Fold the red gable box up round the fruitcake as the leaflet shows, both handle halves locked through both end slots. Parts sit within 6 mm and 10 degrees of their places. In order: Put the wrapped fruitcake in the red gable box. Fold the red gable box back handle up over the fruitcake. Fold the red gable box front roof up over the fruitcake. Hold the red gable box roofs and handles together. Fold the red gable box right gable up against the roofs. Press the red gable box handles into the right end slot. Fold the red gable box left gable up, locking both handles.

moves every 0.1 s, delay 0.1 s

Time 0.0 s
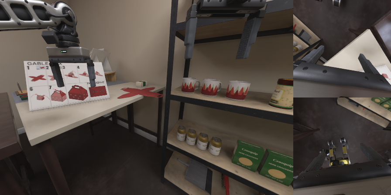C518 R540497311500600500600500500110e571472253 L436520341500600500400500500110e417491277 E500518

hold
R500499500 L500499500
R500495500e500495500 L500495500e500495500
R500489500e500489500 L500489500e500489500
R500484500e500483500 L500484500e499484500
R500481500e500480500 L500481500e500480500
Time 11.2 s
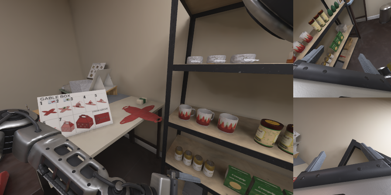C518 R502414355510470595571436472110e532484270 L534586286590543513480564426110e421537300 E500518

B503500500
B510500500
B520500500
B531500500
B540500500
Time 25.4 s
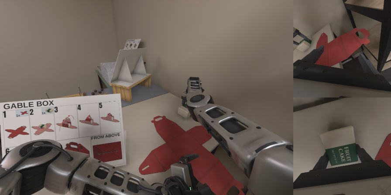C529 R577606396507600505556500417078e551551324 L551604295578542545509564424110e440559280 E478529

Re507510498
Re508509498
Re508508498
Re508508498
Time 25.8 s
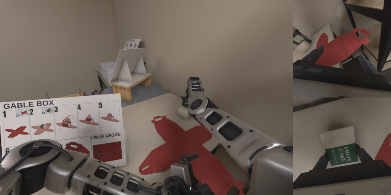C529 R577606396507600505556500417078e554555324 L551604295578542545509564424110e440559280 E478529

Re509507498
Re510506498
Re511505498
Re510504498
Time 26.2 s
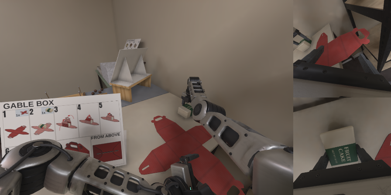C529 R577606396507600505556500417078e558557323 L551604295578542545509564424110e440559280 E478529

Re510503498
Re511502498
Re511502498
Re511501498
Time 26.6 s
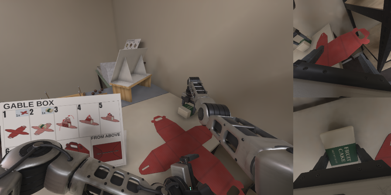C529 R577606396507600505556500417078e563558322 L551604295578542545509564424110e440559280 E478529

Re510500498
Re510499498
R499501499e511501497
R496494492e514514492
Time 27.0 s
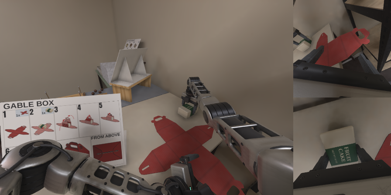C529 R577606396507600505556500417078e567557322 L551604295578542545509564424110e440559280 E478529

R492486481
R487482471500501500500
R484483463
R482487459500501500500e525524477
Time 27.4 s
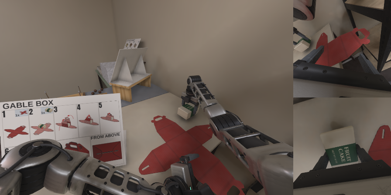C529 R573601386507600505555500416078e573567316 L551604295578543545509564424110e440559280 E478529

R481490456500502500500e540508476
R480493453e545497477
R479496451499501501500e539494478
R479498451499501501500e530495480
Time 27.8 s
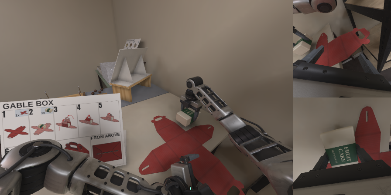C529 R565598367508600506553500415078e588572306 L551604295578543545509564424110e440559280 E478529

R480498453499502500500e526492483
R500498499500500501500
hold
R500498499
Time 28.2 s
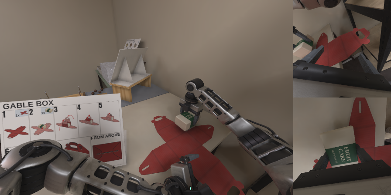C529 R562599361507600505553501415078e593572302 L551604295578543545509564424110e440559280 E478529

hold
hold
R489495512502500501500e494493509
R477491524504500502500e488486518
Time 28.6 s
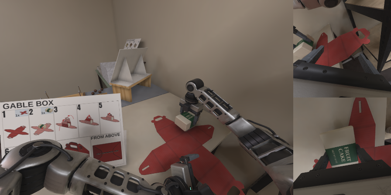C529 R562599362507600505553501415078e594572302 L551604295578543545509564424110e440559280 E478529

R468489534506500503500e482481523
R464488538507500503500e475483524 L500499500
R461487540507500504500e466487524
R461487540506500503500e459487524
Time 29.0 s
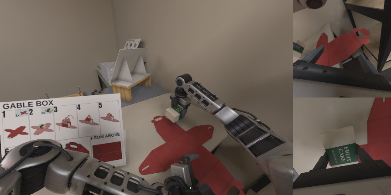C529 R548595377503599513553510416078e585565312 L551604295578543545509564424110e440559280 E478529

R461487540
R462488539502500501500
R465489535
R470489530
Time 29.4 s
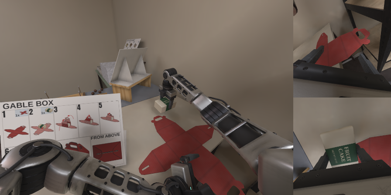C529 R532591394501599517552514416078e565558321 L551604295578542545509564424110e440559280 E478529

R477490523
R484493516
R492496508
hold
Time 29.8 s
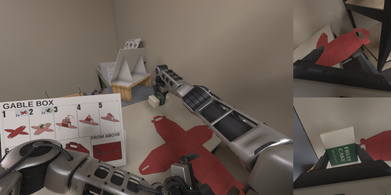C529 R523588403501599517552514416078e546545325 L551604295578542545510564424110e440559280 E478529

hold
R500498500
hold
R499496501
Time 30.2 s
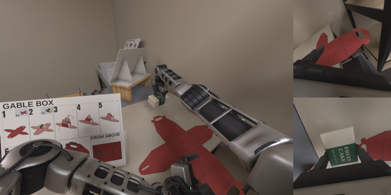C529 R523588403501598518552515416078e545543325 L551604295578543545509564424110e440559280 E478529

R499495501
R498494502500499500500
R498494502
R498493502
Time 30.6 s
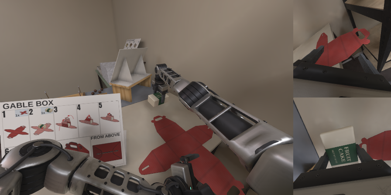C529 R522587404500598517553515416078e542540325 L551604295578543545509564424110e440559280 E478529

R499495501e487485497
R499495500e491488497
R499495500e492489498
R500495500e497494499
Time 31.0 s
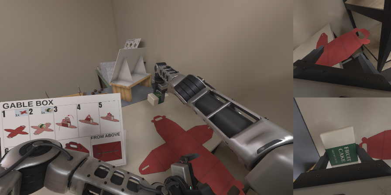C529 R522585404500598517553515417078e537535324 L551603295578542545509564424110e440559280 E478529

R499496499500499500500
R500497499
R501498499500500500500
R502499500500501500500e506506502
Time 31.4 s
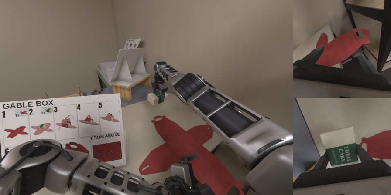C529 R522584404500599517554514417078e536533324 L551604295578543545509564424110e440559280 E478529

R501500500
R501502500e496495498
R499501500e498498499
R499501499e505508502
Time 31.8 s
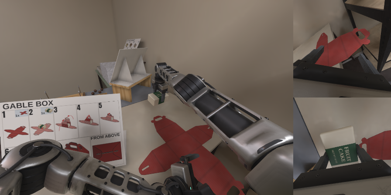C529 R523586404500599517553514416078e537534324 L551604295578543545509564424110e440559280 E478529

R501503499
R501502499
R501502497e490524497
R501503497e484523496
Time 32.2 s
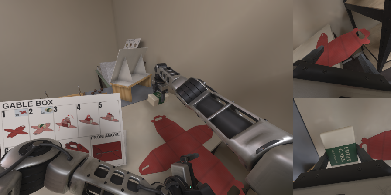C529 R522586404501598517553514417078e539537324 L551603295578543545509564424110e440558280 E478529

R504506495
R511512494
R513513494497504500500
hold
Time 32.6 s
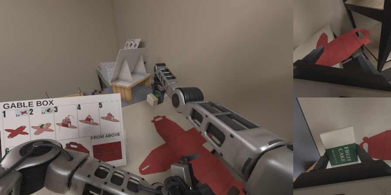C529 R522587404500598518554515417078e536543324 L551604295578543545509564424110e440559280 E478529

hold
hold
hold
hold
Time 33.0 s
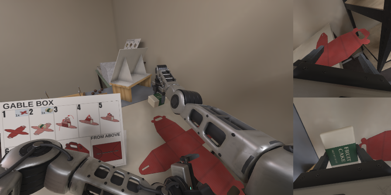C529 R523588403500599517553514416078e535545323 L551604295578543545509564424110e440559280 E478529

hold
Re496497500
hold
Re492497498
hold
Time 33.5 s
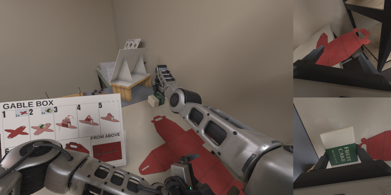C529 R523588403500599517553515416078e534545323 L551604295578543545509564424110e440559280 E478529

Re492494499
hold
Re493493499
hold
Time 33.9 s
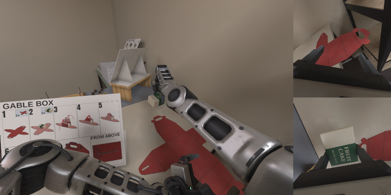C529 R523588403500599517553515416078e531543322 L551604295578543545509564424110e440559280 E478529

Re495493500
hold
Re495492500
hold
